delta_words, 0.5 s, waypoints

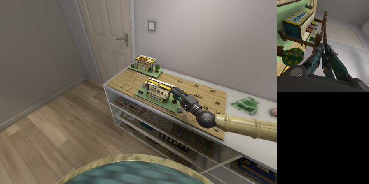R 239 462 490, -44 -1 90, 0 -100 -1, 5. Base. Head 9 44. Camera 630, 0 69 72, 100 0 0

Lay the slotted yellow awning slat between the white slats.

R right 2 up 1 away 2 cw 1 close 5 B500500500 E500500
